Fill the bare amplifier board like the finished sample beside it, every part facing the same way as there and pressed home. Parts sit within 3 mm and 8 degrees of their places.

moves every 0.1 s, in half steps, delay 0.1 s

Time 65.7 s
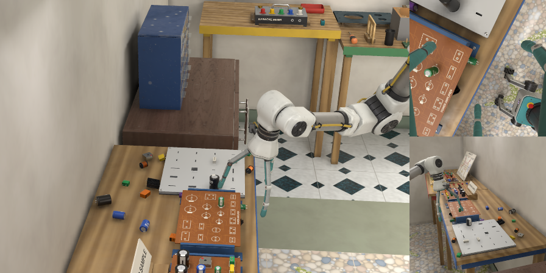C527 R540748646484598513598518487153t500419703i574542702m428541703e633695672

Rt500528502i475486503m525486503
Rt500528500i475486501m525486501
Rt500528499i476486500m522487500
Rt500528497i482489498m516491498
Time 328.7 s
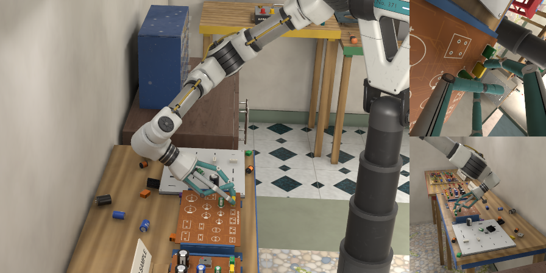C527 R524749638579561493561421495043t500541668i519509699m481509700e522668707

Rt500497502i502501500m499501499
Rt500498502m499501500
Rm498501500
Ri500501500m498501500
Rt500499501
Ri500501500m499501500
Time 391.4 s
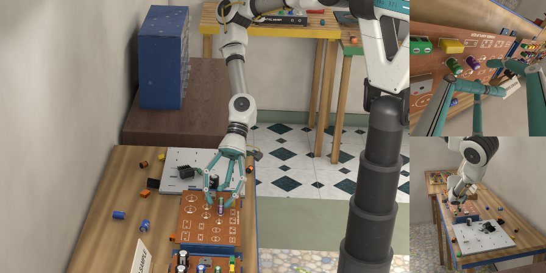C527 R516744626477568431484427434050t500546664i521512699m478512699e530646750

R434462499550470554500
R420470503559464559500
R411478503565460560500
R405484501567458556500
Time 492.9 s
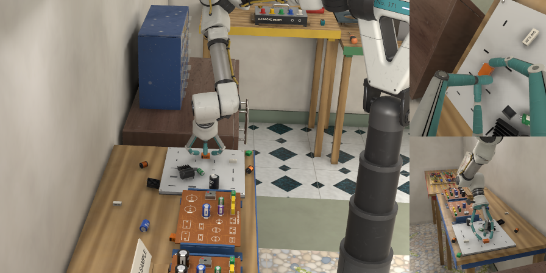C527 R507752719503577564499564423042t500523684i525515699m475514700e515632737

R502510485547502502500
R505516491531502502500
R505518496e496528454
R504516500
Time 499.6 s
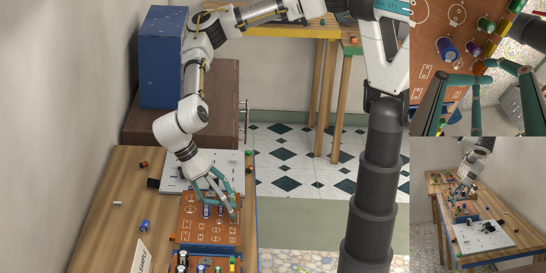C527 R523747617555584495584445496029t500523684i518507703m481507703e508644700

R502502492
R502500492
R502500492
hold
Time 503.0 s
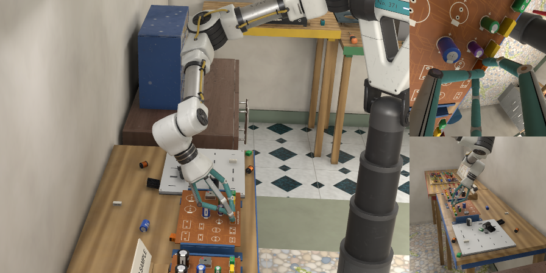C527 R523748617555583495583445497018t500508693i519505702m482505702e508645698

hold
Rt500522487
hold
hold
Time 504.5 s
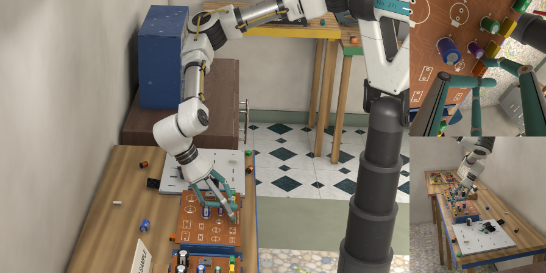C527 R524748617555584495584445496033t500530680i519506702m482506702e508645698

hold
R509494500
R510490499
R510490499
R507492499
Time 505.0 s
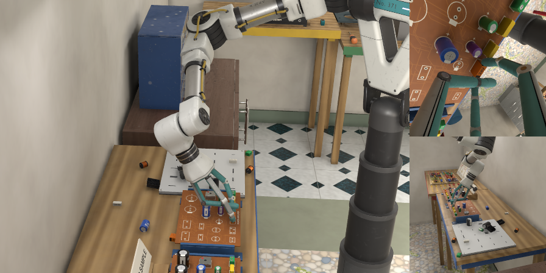C527 R524748617555584495584445496032t500530680i518503702m482503702e508644699

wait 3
Ri491500498m509500498
hold
hold
Rt500503498i501501500m499501500
hold
Rt500503498i500502500m500502500
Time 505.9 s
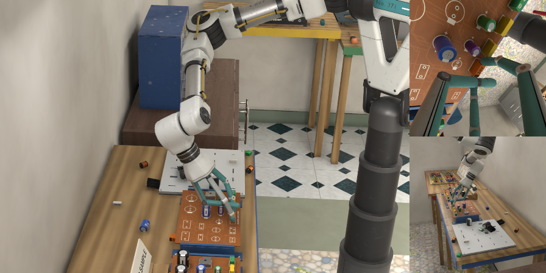C527 R525747617555584495584445496033t500530679i519501702m481501702e508644699

Rt500503498i500503500m500502500
Rt500503498m499501500
Rt500503498
Rt500503498m498501500
Rt500503498
Rt500503498m498501500
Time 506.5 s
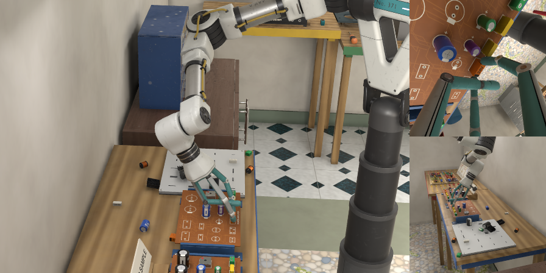C527 R525747617555584495584445496040t500537675i520501702m479504702e508644699

Rt500503497m498501500
Rt500503497m498501500
Rt500503497m498501500
Rt500503497m498501500
Rm498501500
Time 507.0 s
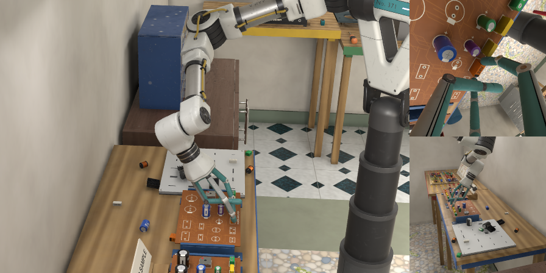C527 R525747617555584495584445496044t500541671i519501702m476505702e508644699

R504488505503502499500t500502498m498501500
R504470514506504501500t500501498
R506458531516512504500
R509454553530524512500t500501499i500502500m500502500
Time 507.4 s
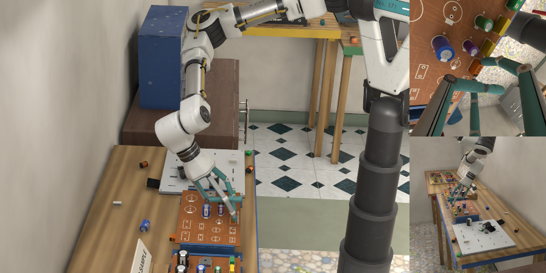C527 R525746617555584495584445495048t500544668i519503702m474506702e508643700

R512460576541534516500t500501498i500503500m500503500
R515466596548542520500
R515474612551544524500i500503500m500503500
R514480618550546526500t500501499i500503500m500503500
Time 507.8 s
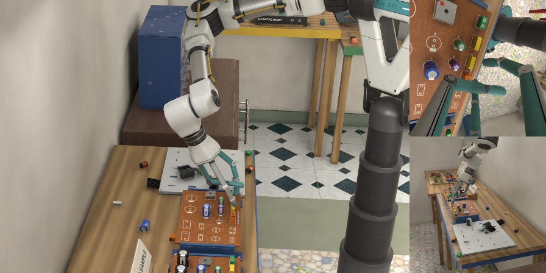C527 R526739629547588504585456470049t500545666i519506702m474509702e507637709

R516486622547546527500t500501499
R517492624546546528500i500503500m500503500e513472567
R517496624543546529500t500500499m500503499e515472566
R517498624542544531500
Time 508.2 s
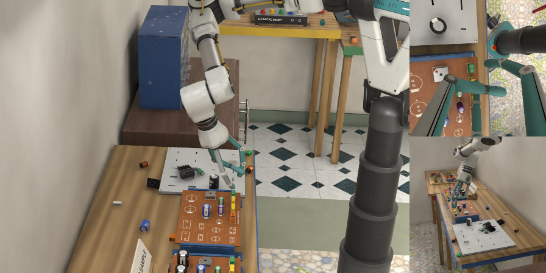C527 R527737651536591518577482439051t500546665i519509702m474512702e508632721

R517502624540544534500i501501500
R516506626539544536500m499501499
R515510623537546537500
R516516622535546540500i501501500
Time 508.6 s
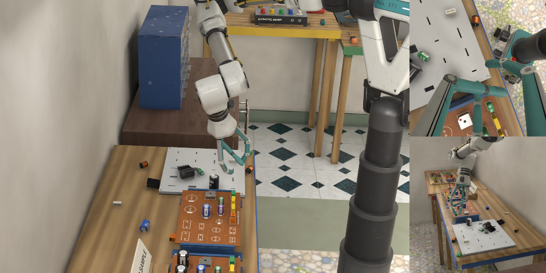C527 R528738674525591532558512420053t500546664i520511702m474515701e512629732

R516520622535546543500m500500499
R515526619533546547500
R514530609532544546500i501501499m501500499
R512532592528540544500m501500499
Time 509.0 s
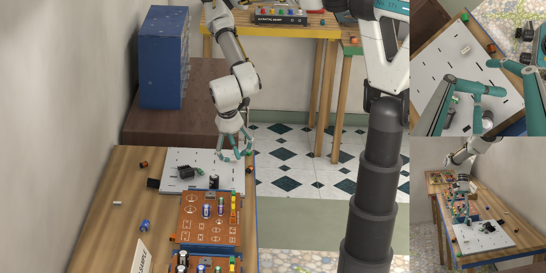C527 R530741695514588545528540413054t500546664i521512702m474515700e516629740

R511534570522532538500
R508536551516522528500i501501499
R507530532509512517500
R505518516504506509500i501500499
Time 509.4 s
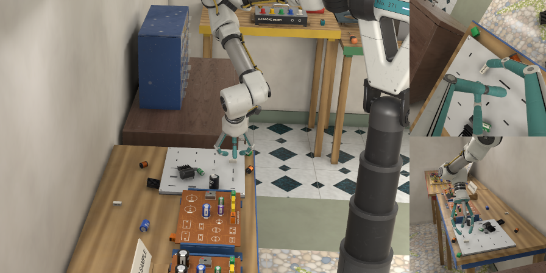C527 R531747710504583556500556417054t500546664i521513701m475515699e518632742

Ri501500499
hold
Ri502501500
hold
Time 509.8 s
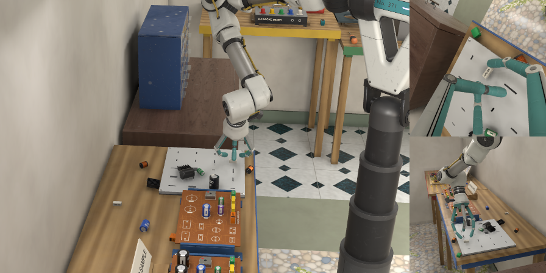C527 R531750712503582557496557418055t500546664i523513700m475515699e518633741

R503494499i502501500
R501478494
R497460485
R487444465
R478438446e485482482
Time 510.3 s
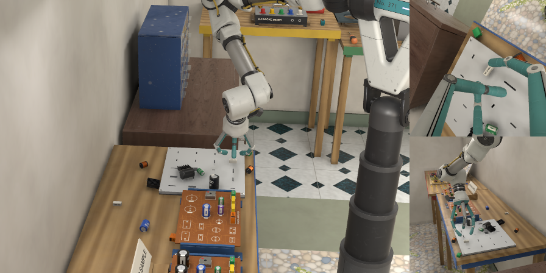C527 R530746710503582557496557418056t500546664i524514700m475515699e518632742

R470446428
R468460422
R471476429
R477488443
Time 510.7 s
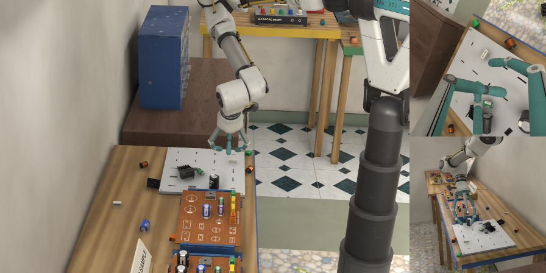C527 R525738699503582557496557418056t500546664i525514700m475515699e515631737

R486494464
hold
hold
R503498499
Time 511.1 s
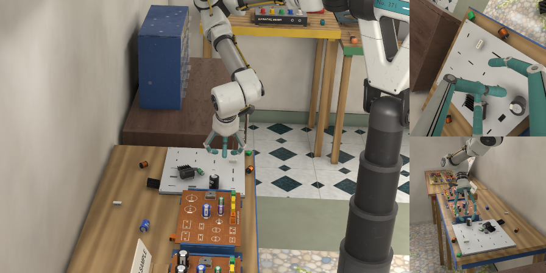C527 R522737693503582557496557418056t500546664i525514700m475515699e513632731

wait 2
R504478498
R504456493
R506430485
R508414474
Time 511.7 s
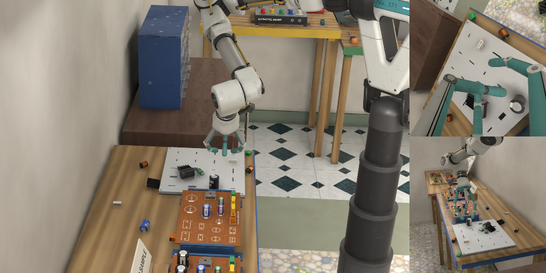C527 R522734692503582557496557418056t500546664i525514700m475515699e512632732

R507410463
R508418454
R511438451
R514460455e483490465
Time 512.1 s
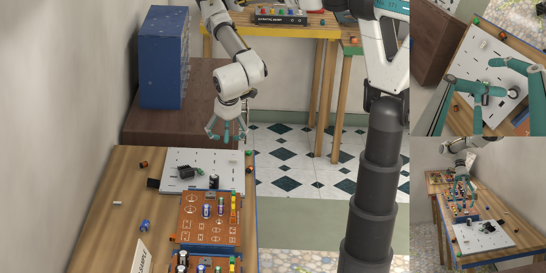C527 R523720687503582557496557418056t500546664i525514700m475515699e511628731

R513480468e489496475
Re494494487
hold
hold
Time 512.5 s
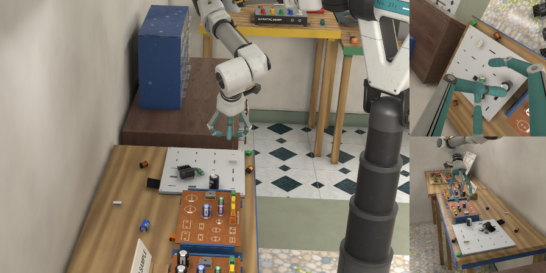C527 R524715681503582557496557418056t500546664i525514700m475515699e509627725

hold
R500484516
R495478534
R478494554
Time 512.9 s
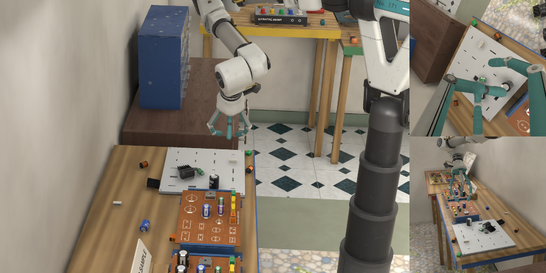C527 R524714682503582557496557418056t500546664i525514700m475515699e509627726

R467526571
R479564585
R501590595
R534604595
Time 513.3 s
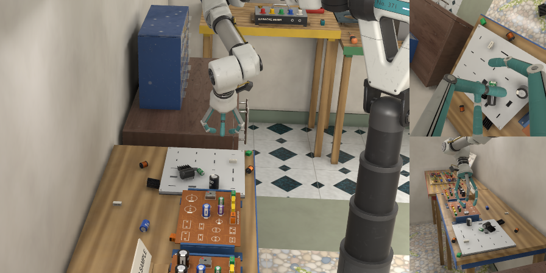C527 R520720694503582557496557418056t500546664i525514700m475515699e513625736

R555606586
R558602567
R551592552
R534580533
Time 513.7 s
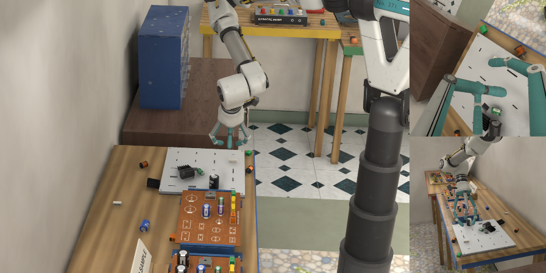C527 R527738708503582558496558418056t500546664i525514700m475515699e518628743

R520566521
R508542509
hold
hold
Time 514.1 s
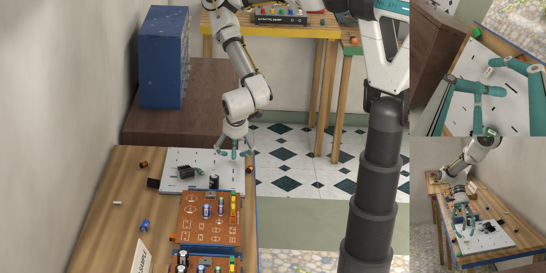C527 R530749712503582557496558418056t500546664i525514700m475515699e518633742

hold
hold
Ri499499500m502499500
hold
hold
Ri499500500
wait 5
R503510499
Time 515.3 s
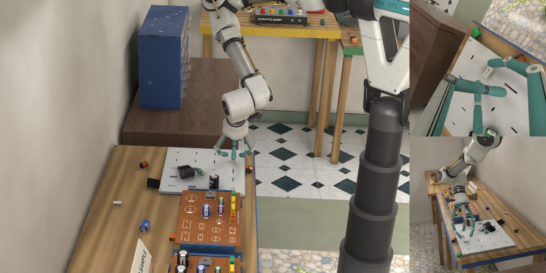C527 R531749712503582557496557418054t500546664i523514699m476514699e518633742

R503524499
R503530499e494510485
R503526499
R503518499500500500500
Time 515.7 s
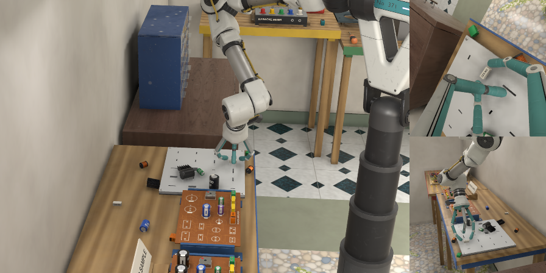C527 R531753712503582557496557418054t500546664i523514699m476514699e518635740

R504510500
hold
R503500499
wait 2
Rm501500501
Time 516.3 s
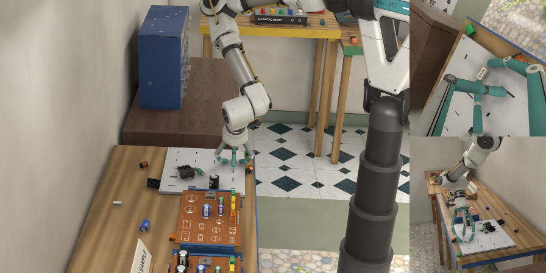C527 R531755712503582557496557418053t500546664i523513699m477513700e517636738

hold
Ri500501501m501500502
R503496502i500502501
Rm500502501
Rm499503500
Ri501502499m499503498
Ri501501499m498503497
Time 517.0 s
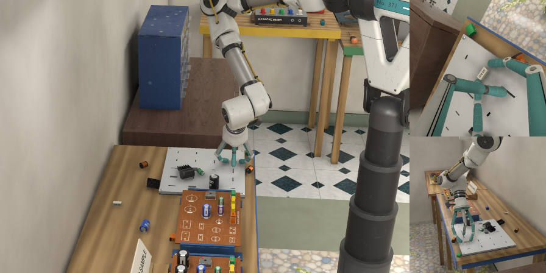C527 R531755712503582557496557418053t500546664i523514700m478513701e517636739

Ri502500499m497502497
Ri500499500m499499500
Ri490493499m508494501
Ri485491495m513491497
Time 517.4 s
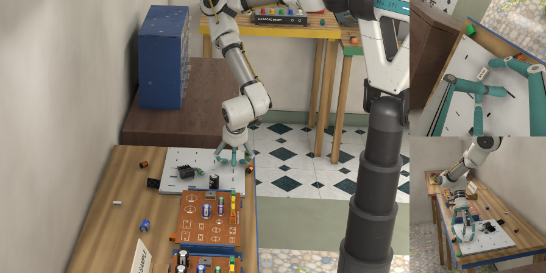C527 R531755712503582557496557418056t500546664i524514699m475516698e517636739

Ri485491495m515491495
Ri484492494m515491495
Ri483495494m517494494
R503498499i483497494
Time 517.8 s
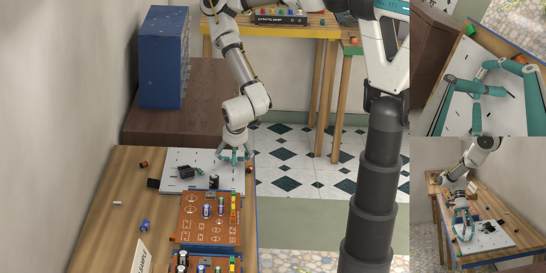C527 R531755712503582557496557418042t500546664i516505697m482507697e517636739

Ri484499495m517497494
hold
hold
hold
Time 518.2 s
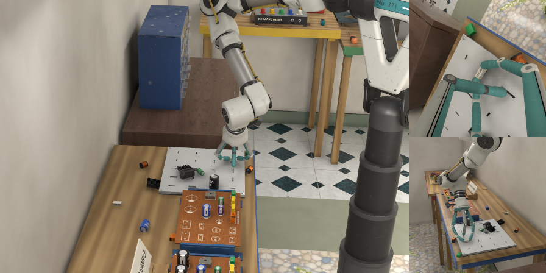C527 R531755712503582557496557418041t500546664i515504696m482506697e517636739

R503486499
R503474499
R503464499
R502460501
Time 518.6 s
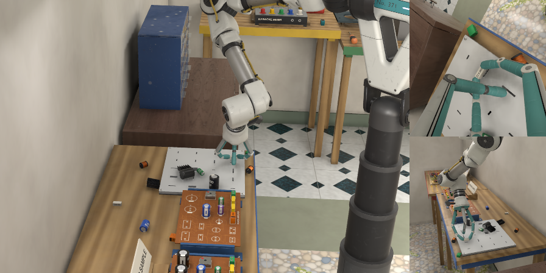C527 R531753712503582557496557418041t500546664i515504696m482506697e518635739

R503460499
R502466501
R503476499
hold
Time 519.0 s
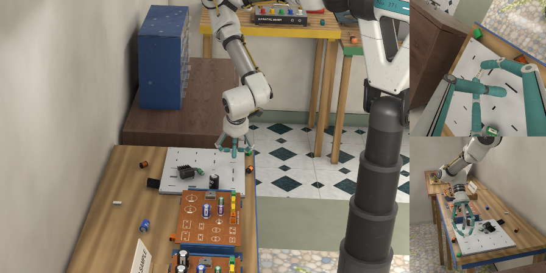C527 R531747712503582557496557418041t500546664i515504696m482506697e518632742

hold
hold
hold
R497490494501510510500
R488484484504522521500
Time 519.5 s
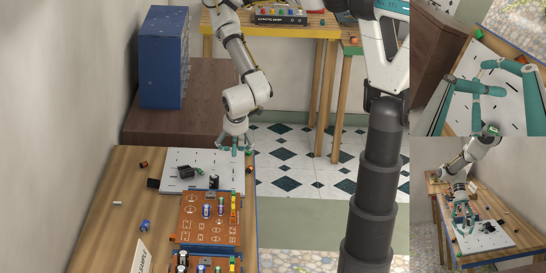C527 R531746712503582557496557418041t500546664i515504696m482506697e518631743

R473480471504538537500
R458482456505550551500
R441486441506560563500
R428490429505566572500e473528434
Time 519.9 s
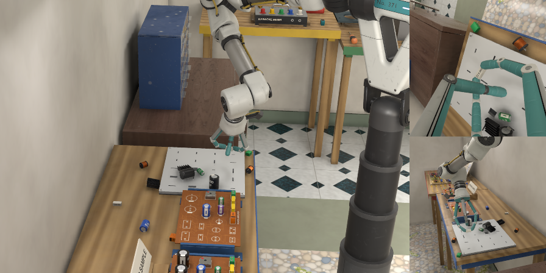C527 R526743708499581559471556423041t500546664i515504696m482506697e517633740

R419496420503568575500
R413498414501568576500
R411502413499566575500
R410506412496564576500
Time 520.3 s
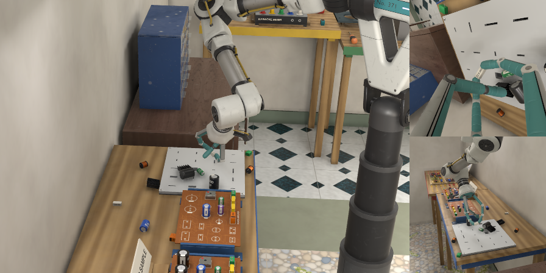C527 R512743696490577563424535445041t500546664i515504696m482506697e512639727

R408510411493562577500
R408514411491560577500e492540408
R408518411489558576500e497540404
R408522411488558578500e503542401
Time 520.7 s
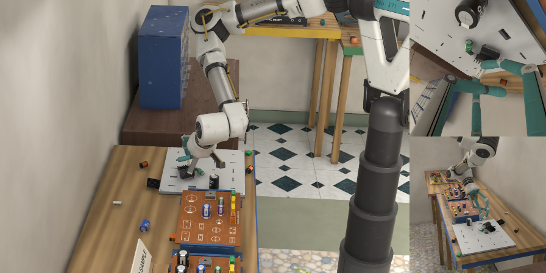C527 R495744681481572567402494479041t500546664i515504696m482506697e510646711

R410524412485556579500e513548397
R412530416484556581500e521550394
R416536420481554581500e530552390
R422540423480552583500e539556386
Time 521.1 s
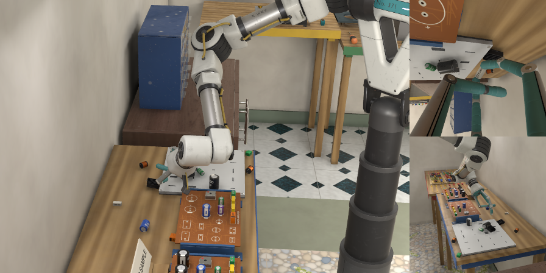C527 R478748666474566570414451514041t500546664i515504696m482506697e512654693

R434540435481548579500e547554393
R447538447480542572500e550550404
R463534463484532557500e546540423
R476530477486522545500
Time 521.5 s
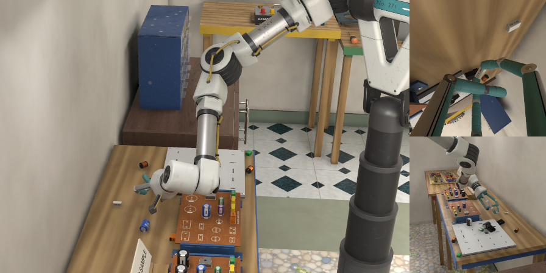C527 R465755654467560573453422542041t500546664i515504696m482506697e519663674

R486518488491512527500
R496508495
hold
hold
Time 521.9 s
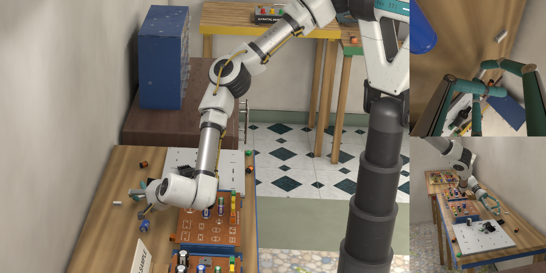C527 R461759651463557574474418550041t500546664i515504696m482506697e524667667

hold
R503504499499500502500
R504512498496504502500
R505516498
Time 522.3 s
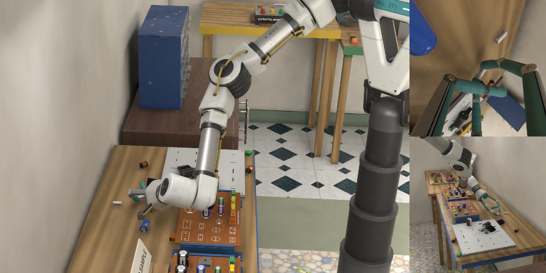C527 R461759651463557573474418551041t500546664i515504696m482506697e524667667

R505514498
R504506500500500500500
R502502501
hold
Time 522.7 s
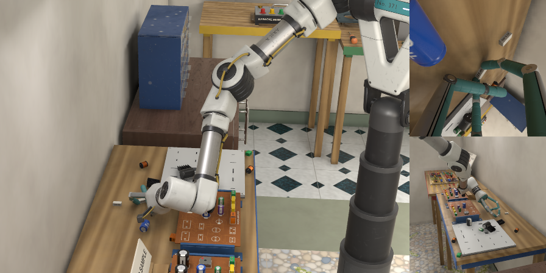C527 R462762651463557573476418552041t500546664i515505696m482506697e526669664

hold
hold
Ri509505499m490506500
Ri507504499m491505500
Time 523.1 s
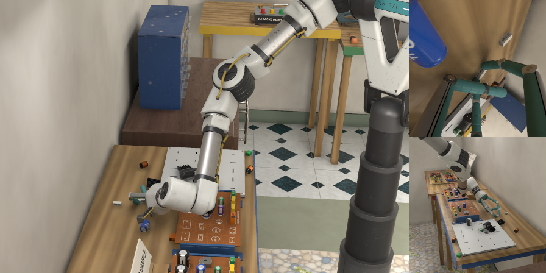C527 R462762651463557573475418552041t500546664i515506696m482507697e526669664

Ri507504498m491505499
Ri508505501m496503501
Ri504503503m502501502
Ri499501503m504501503
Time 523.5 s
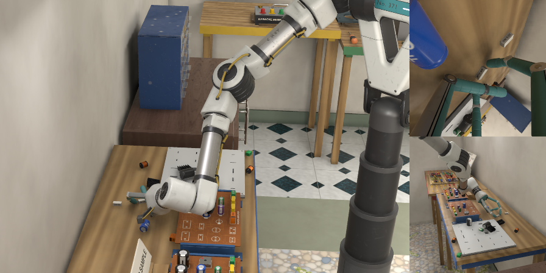C527 R462763651463558573475418552056t500546664i524512695m472513697e526669664

Ri498500503
hold
hold
R504480500504494493500
R504466500510486483500i499501500
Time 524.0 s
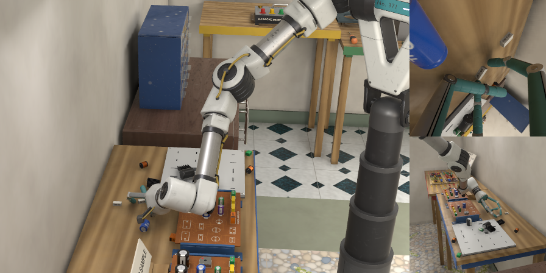C527 R462763651463558573475418552054t500546664i524513699m477513699e526669664

R502458501518472464500
R502458504527460449500
R502462504534446432500e470464513
R502464504540438421500e469460510
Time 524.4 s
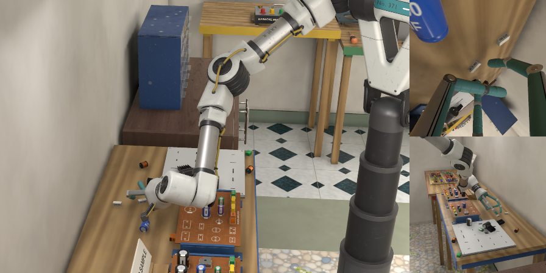C527 R462757651463558573454420540054t500546664i523514699m477513699e522665668

R501468503540434417500e471460507
R502472504543434416500e477466503
R502476504544432414500e481468501
R502480504544432414500
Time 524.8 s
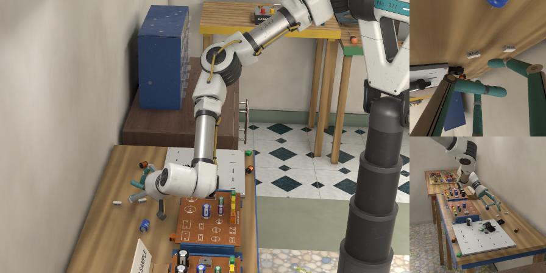C527 R461752651463558572415448498054t500546664i523514699m477513699e517659670

R501482503542432414500
R501486503542432414500
R502488504544432414500
R502492504544432414500e492474491
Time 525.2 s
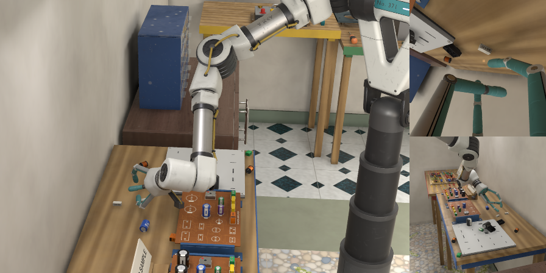C527 R461750652463559572411500454054t500546664i523514699m477513699e514654671

R502494504544430414500
R501496503543430416500
R501498503543430416500
R502502504542432418500
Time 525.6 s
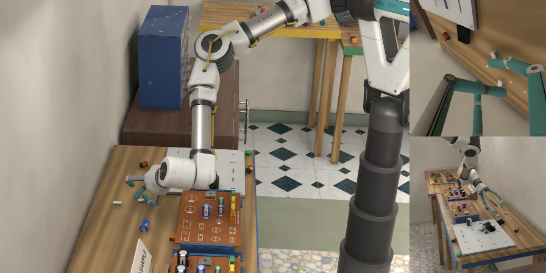C527 R461749652463559572449552431054t500546664i523514699m477513699e512650669

R502504501539438423500
R503506502534446432500e502492485
R502510501527456449500
R502512501519468462500
